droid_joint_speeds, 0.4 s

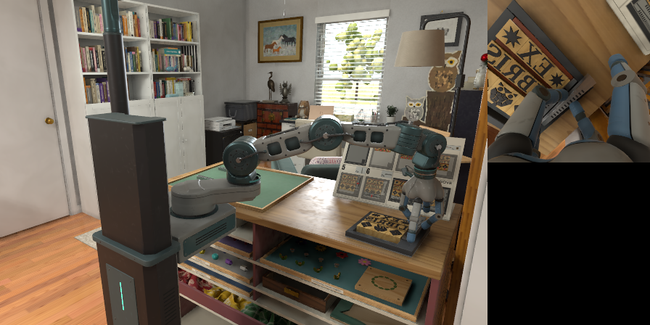R joints 40 29 64 38 -24 73 47, 445 -592 44, 13 -1 -99, -4 -100 0, 10, tips 0 -14 158, 99 0 155, 0 15 157, -98 0 155. Torso joints 593. Base. Camera -655 -724 500, 78 57 -26, 59 -81 -1

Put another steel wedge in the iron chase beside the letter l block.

[-0.21, 0.35, -0.05, 0.10, 0.02, -0.03, -0.16, 1.00, 0.000, 0.000, 0.000, 0.002, 0.000, -0.001, 0.000, 0.000, 0.000, 0.000, 0.000, 0.000, -0.001, 0.000, 0.000, 0.000]
